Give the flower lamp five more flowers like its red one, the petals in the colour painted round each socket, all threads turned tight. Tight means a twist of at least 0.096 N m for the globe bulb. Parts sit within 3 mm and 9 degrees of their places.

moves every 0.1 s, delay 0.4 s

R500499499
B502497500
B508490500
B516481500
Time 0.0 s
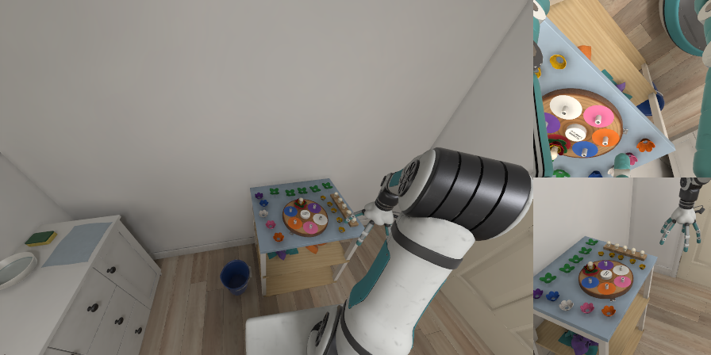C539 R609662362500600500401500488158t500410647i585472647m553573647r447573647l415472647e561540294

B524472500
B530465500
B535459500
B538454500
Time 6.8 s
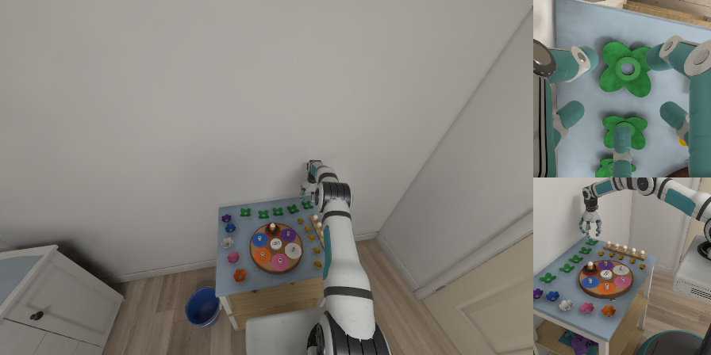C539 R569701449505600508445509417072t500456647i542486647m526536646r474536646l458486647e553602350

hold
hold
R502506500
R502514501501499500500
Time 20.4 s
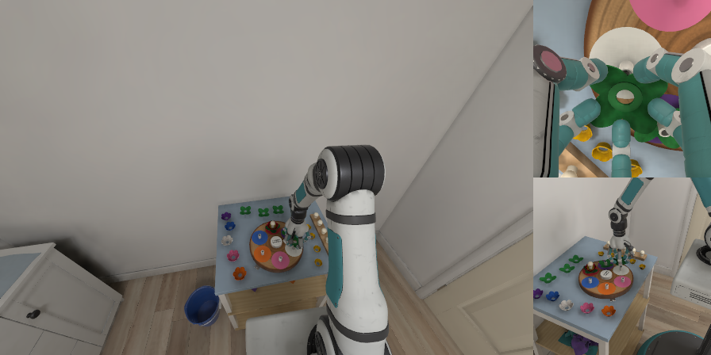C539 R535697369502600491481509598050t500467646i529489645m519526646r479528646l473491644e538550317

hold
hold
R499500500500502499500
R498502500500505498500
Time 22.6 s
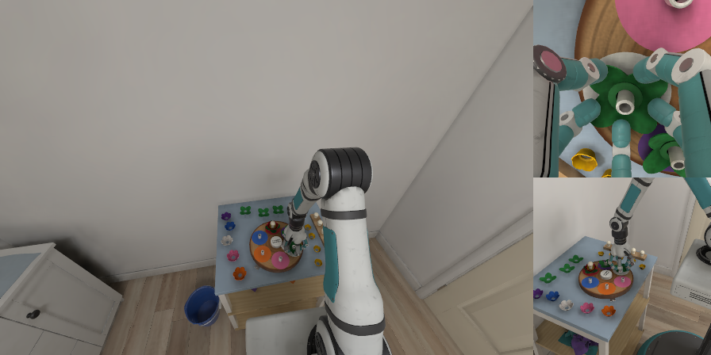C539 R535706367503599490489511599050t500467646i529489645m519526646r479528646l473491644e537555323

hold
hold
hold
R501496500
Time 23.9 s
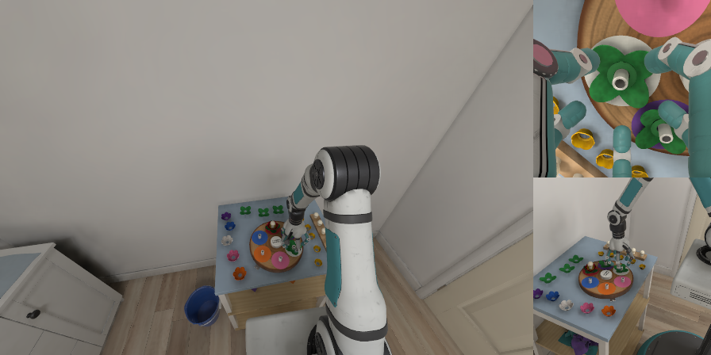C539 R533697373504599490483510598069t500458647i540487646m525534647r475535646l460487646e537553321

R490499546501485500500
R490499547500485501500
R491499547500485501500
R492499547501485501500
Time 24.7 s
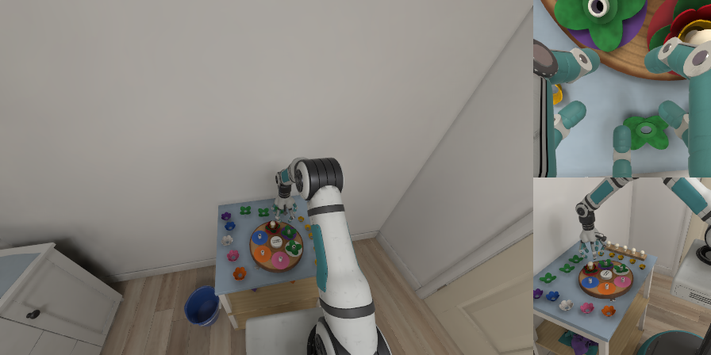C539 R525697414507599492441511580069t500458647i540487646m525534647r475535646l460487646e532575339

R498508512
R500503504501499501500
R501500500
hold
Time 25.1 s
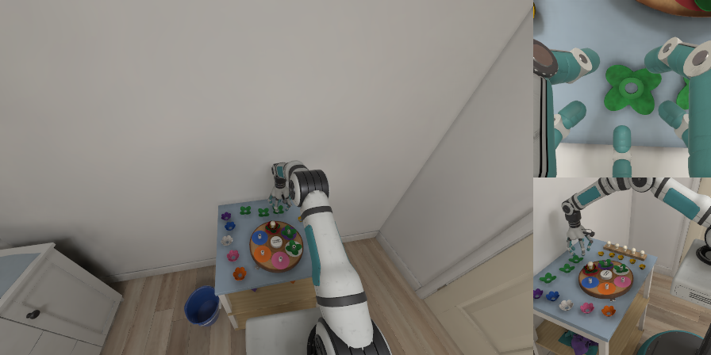C539 R522699431507599493427510568069t500458647i540487646m525534647r475535646l460487646e530591347

R501499499500500500500
hold
hold
R500506499t500498500i502499500m501501500r499501500l498500500
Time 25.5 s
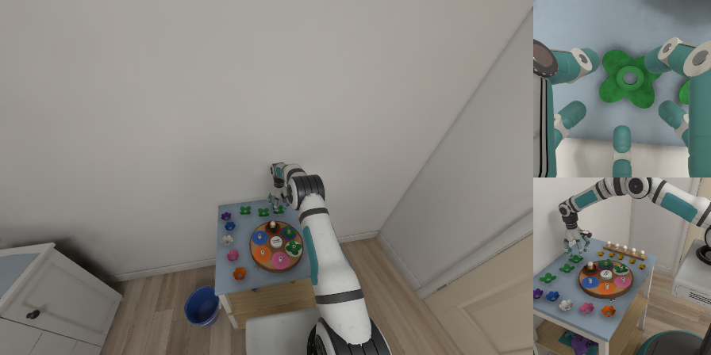C539 R521701434507600494426509566069t500458647i540487646m525534647r475535646l460487646e530593347

R500512499
R500516499
R500517499
R500515499
R501512499
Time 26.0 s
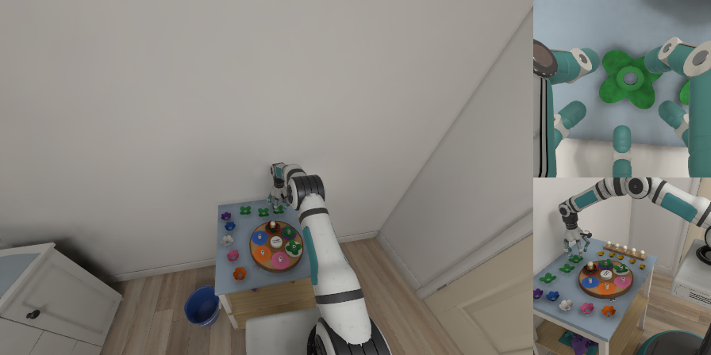C539 R521703434507600493426510566071t500457647i541487646m526535647r474535646l459487646e530595348

R501508499
R501504499
R501502499
hold
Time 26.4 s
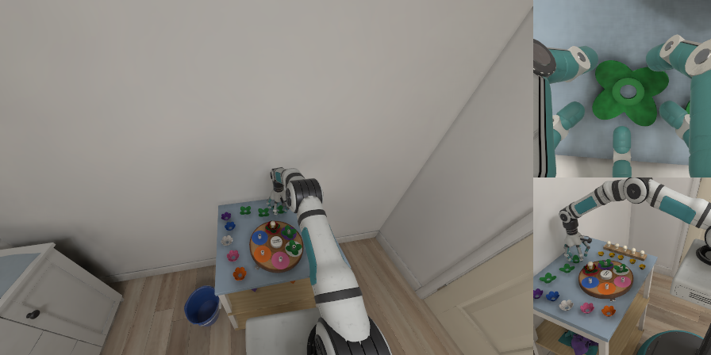C539 R521710434507600493426510566072t500456647i542486646m526535647r474536646l458487646e530599349

hold
hold
Rt500504500i497501500m497497500r502498500l503501500
Rt500507500i494502500m495494500r504495500l507502500
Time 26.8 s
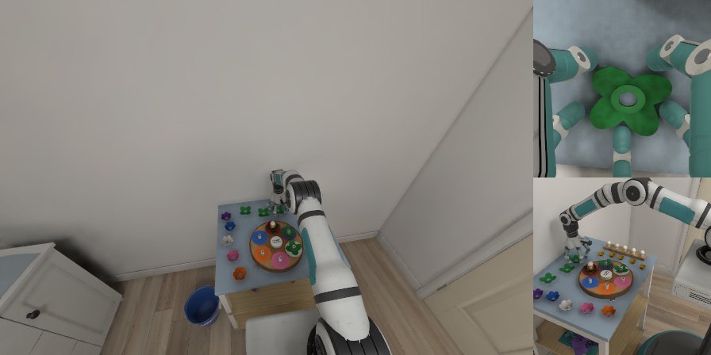C539 R521713434507600493426510566072t500456647i542486646m526535647r474536646l458487646e530600350

Rt500510500i491503500m494492500r506492500l509503500
Rt500511500i489504500m493491500r506491500l511503500
Rt500501499i492503500m499499499r501499500l507502500
Rt500504498i498501499m497496498r502497499l502500499
Rt500506497i498501498m496493496r504494497l503501498
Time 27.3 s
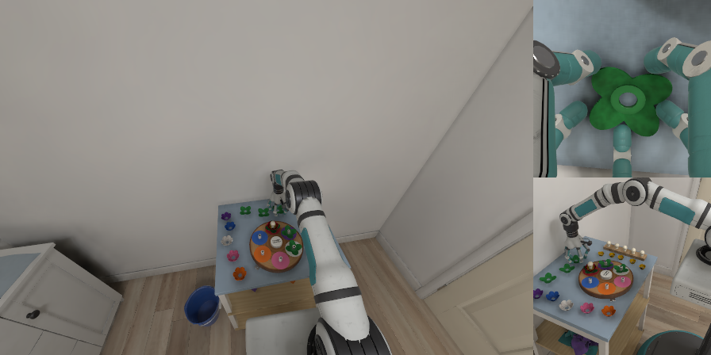C539 R521713434507600494426510566061t500462647i537488646m522531647r477532646l464489647e530600350

hold
R501497499t500507498i496501498m495493498r505493497l504501498
R501493498500499500500
R499483496500498500500r504495499
R496473491500496500500
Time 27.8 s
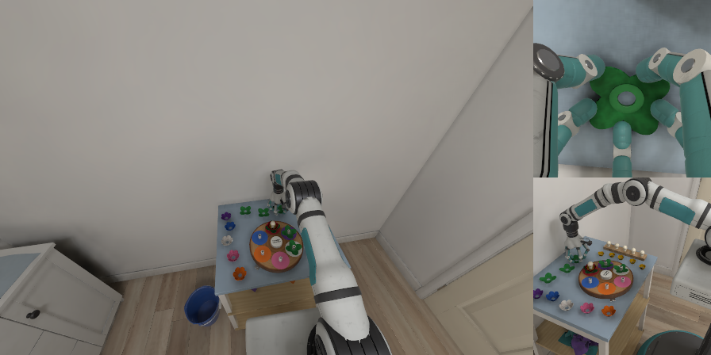C539 R521713434507600494426509566054t500465646i530490645m520527646r479529646l470490646e530600350

R492466483500492500500
R487464474500487500500
R484468468500484500500
R482476466500482500500
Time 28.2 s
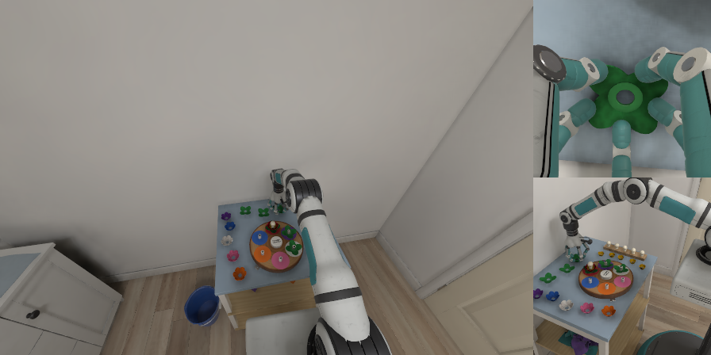C539 R521708433507600494424510564050t500467645i530489645m519525646r479528645l469490646e529593347

R482484465500482500500
R482491464499482500500
R483495464499482500500
R482498465500483500500
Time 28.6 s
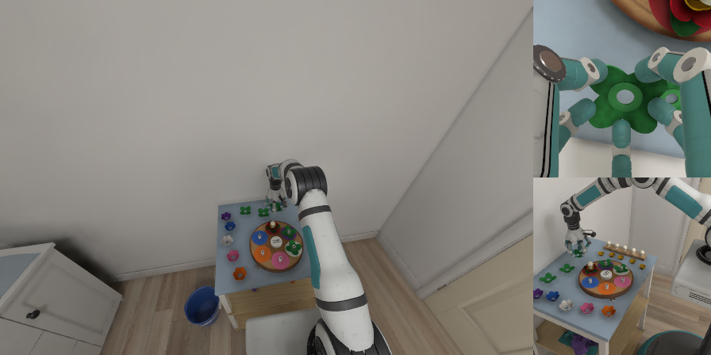C539 R514694421508600496412509547050t500467645i530489645m519525646r479528646l469490646e526575338

R482499465500482500500
R482501464499482500500
R483507466499483500500
R484515469500484500500
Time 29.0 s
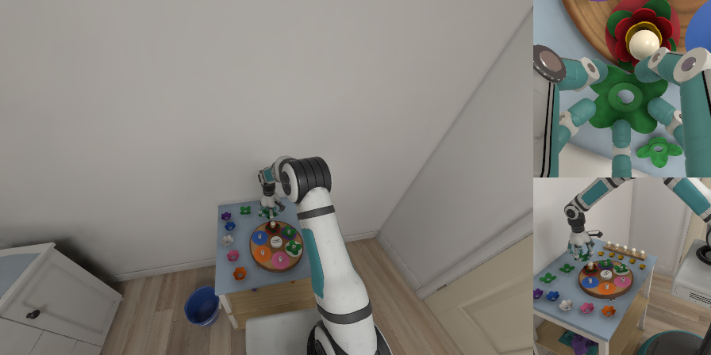C539 R506690406509600498403510521050t500467645i530489645m519525646r479528646l469490646e522564329

R488517474500487500500
R493514482499492501500
R497508491499496501500
R499503496
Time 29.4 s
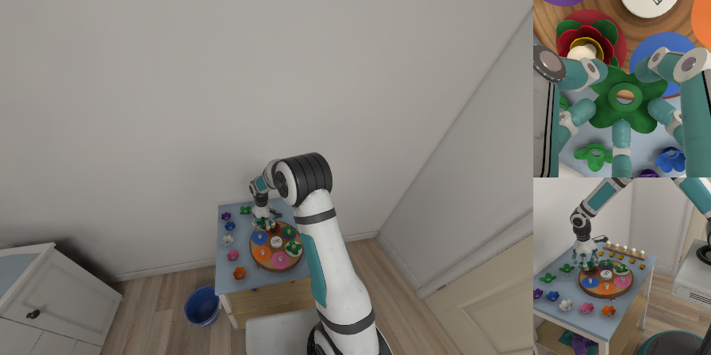C539 R497693391510599501401510494050t500467645i530489645m519525646r479528646l469490646e518559323

hold
hold
hold
R501500500500503500500
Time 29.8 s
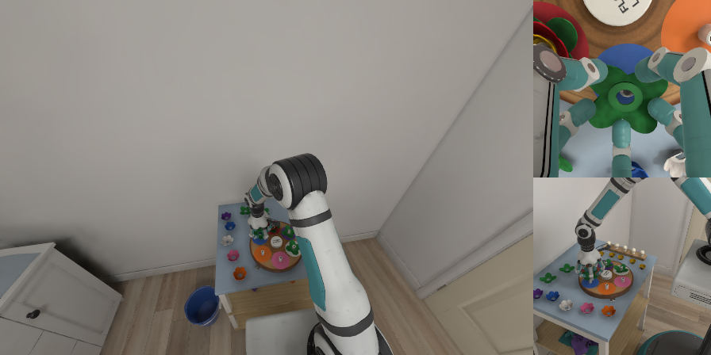C539 R494699385509600501402509483050t500467645i530489645m519525646r479528646l469490646e516560322

R501502500500505499500
R501503499500504499500
R500504499
R501504499501501500500
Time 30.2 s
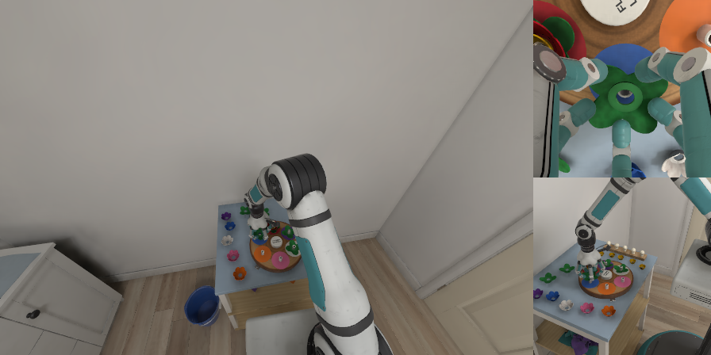C539 R494699385509600501402509485050t500467645i530489645m519525646r479528646l469490646e516560322

R501504499
R501505499
R501505500
R501505500
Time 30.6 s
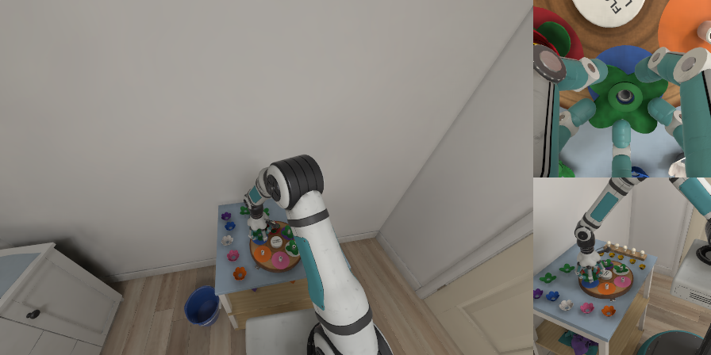C539 R494701385511599501401511489050t500467645i530489645m519525646r479528646l469490646e515561323

R501505499
R501505499
R501505499
R501503499
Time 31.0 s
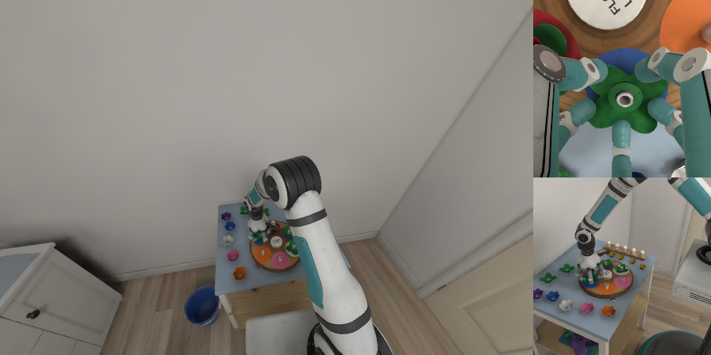C539 R494704385511599501401511489050t500467645i530489645m519525646r479527646l469490646e515563325

hold
hold
Ri497502499m496496498
Rt500501500i500501500m498499499r502498499l502501499
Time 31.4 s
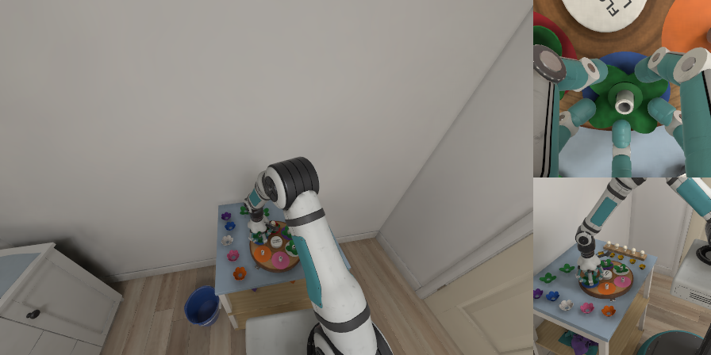C539 R494706384511599501401511489050t500467645i530489645m519525646r479527646l469490646e514564326

Rt500495501i506499501m502505500r498503501l495499500
Rt500491501i510498501m505509500r496506501l491497500
Rt500490501i510498501m506509501r496507501l491497501
R501499500
Rt500498500m502502500l498499500
Ri501500500
R501498499
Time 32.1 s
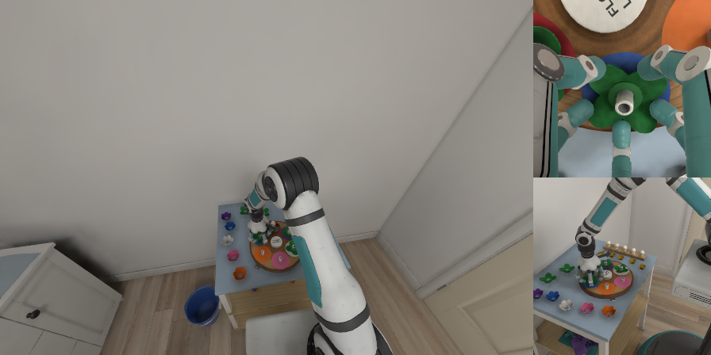C539 R494706384511599501401511489061t500461646i536488646m522531646r477531646l463488646e514564326

R501492499
R501487500
R499486504500498500500
R496487510500496500500
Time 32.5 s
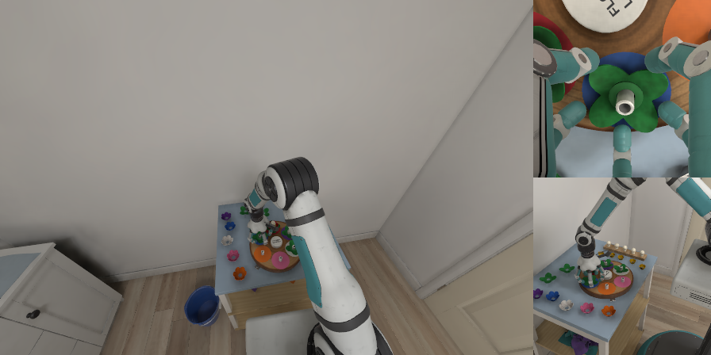C539 R494706385511599501401511489069t500457646i540487647m525534646r475534647l460487646e514564326

R490492521500491500500
R485497532500487501500
R483499539500484501500
R482499542500483500500
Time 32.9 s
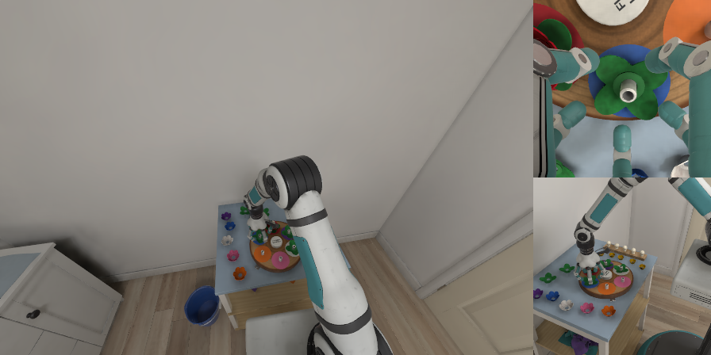C539 R493700387511599501402511486069t500457646i540487647m525534646r475534647l460487646e515562324

R481499542500483500500
R481499542500483501500
R481499543501483501500
R481499542501483500500
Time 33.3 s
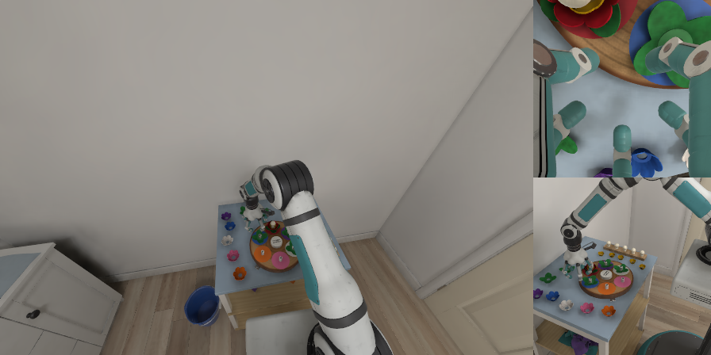C539 R485700404510599503407510464069t500457646i540487647m525534646r475534647l460487646e512571331

R482499539501484500500
R484499536501485501500
R488500527501489501500
R493502517501493501500
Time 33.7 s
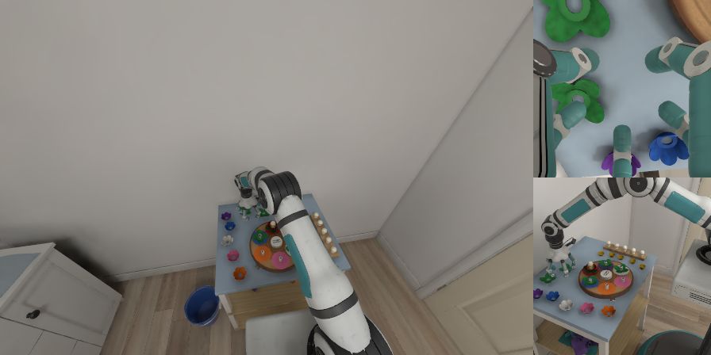C539 R476700423509600505420510440069t500457646i540487647m525534646r475534647l460487646e508587339

R497501509501496501500
R500500503
hold
hold
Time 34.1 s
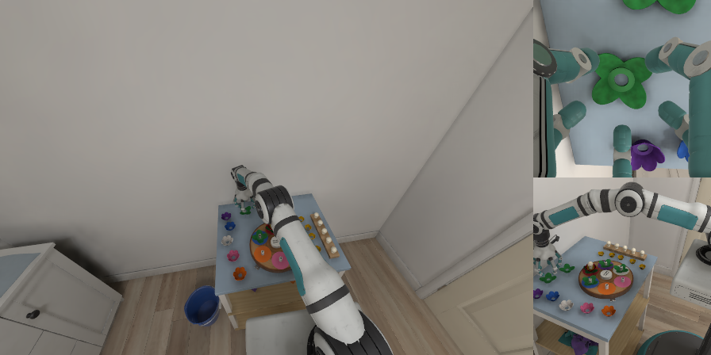C539 R471701435507600506432509427069t500457646i540487647m525534646r475534647l460487646e507604343

R500505498t500499500i501499500m501501500r499501500l498500500
R500512498
R501517498t500499500
R501516498
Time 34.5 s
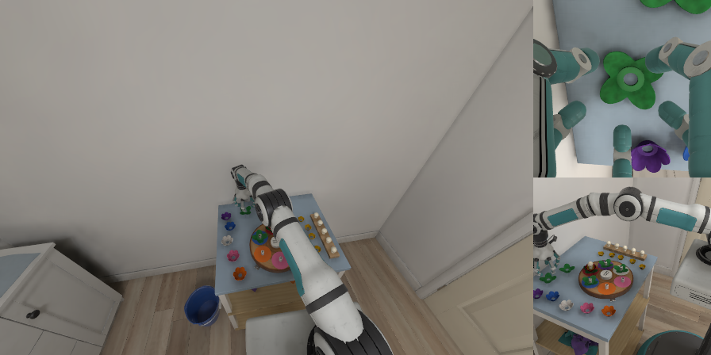C539 R471701436506600507433509427069t500457646i540487647m525534646r475534647l460487646e507605344

R501514498
R501511499
R501508499
R501505499
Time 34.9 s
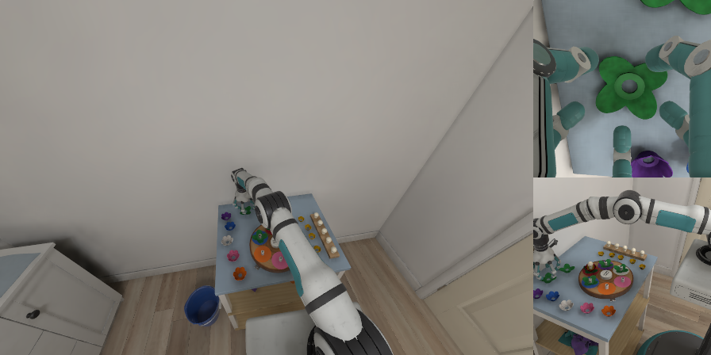C539 R470708436506600507433509427071t500456646i541486647m526535646r474535647l458487646e506609344

R501501499
hold
hold
hold
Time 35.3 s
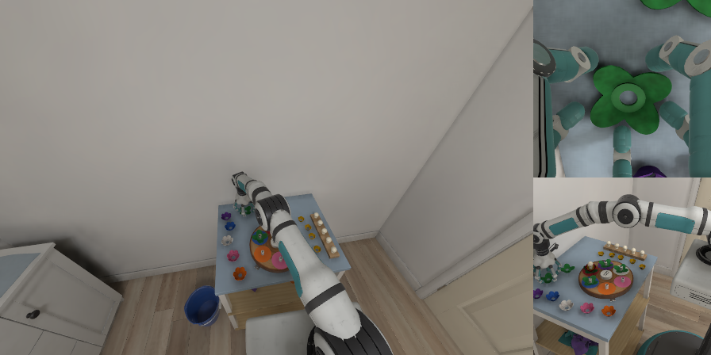C539 R470713436506600507433509427071t500456646i541486647m526535646r474535647l458487646e506613345

R501499499
Rt500503500i497501500m498498500r502497500l503501500
Rt500507500i493502500m496495500r504494500l506502500
Rt500510500i491503500m494492500r506492500l509503500
Rt500511500i489504500m493491500r507491500l511503500
Rt500501500i498501500m498498500r501499500l502500500
Rt500503498i497501498m497496498r503495497l502500498
Rt500505497i497501497m497495497r504494496l503501498
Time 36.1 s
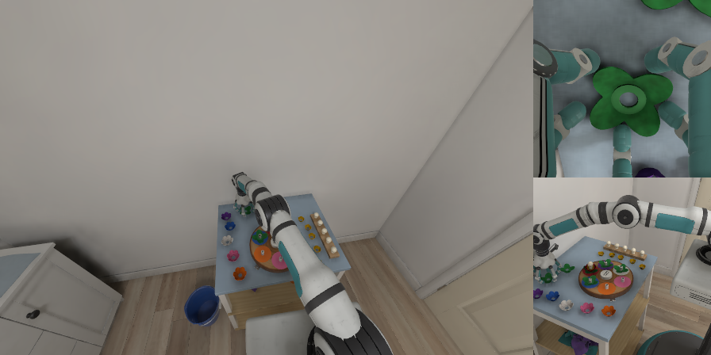C539 R470713436506600507433510427063t500461647i537488647m523532646r477532647l462488646e506613345

Rt500508497i494502498m495493497r506492497l506502498
R501497499
R501493498
R503484495
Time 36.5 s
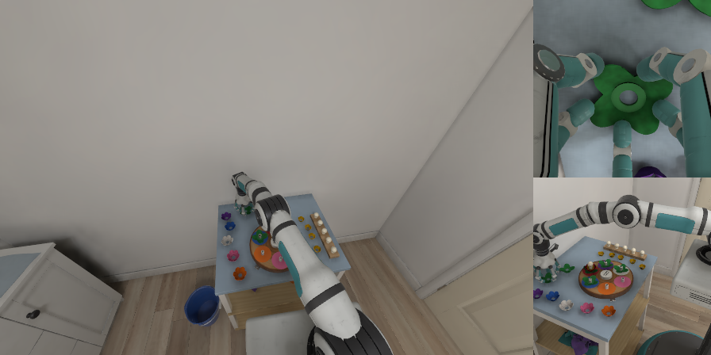C539 R470713436506600507433510427057t500463647i531490646m521530647r479529646l468489645e506613345

R505472490500502500500
R508468481500505500500
R511472471500507500500t500503500
R515480462500509500500
